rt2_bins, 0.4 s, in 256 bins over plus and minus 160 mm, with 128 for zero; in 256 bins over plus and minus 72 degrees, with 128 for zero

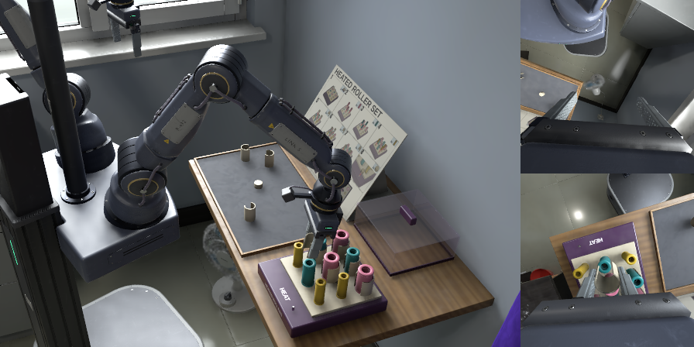R 303 -532 160, -13 8 -99, 48 88 1, 38. L 282 256 370, 0 0 -100, 0 100 0, 110. Base. Camera -458 -1268 1161, 51 62 -60, 78 -62 2

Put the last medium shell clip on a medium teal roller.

0 127 124 121 128 128 128 186 128 128 128 128 128 128 0 128 128 128
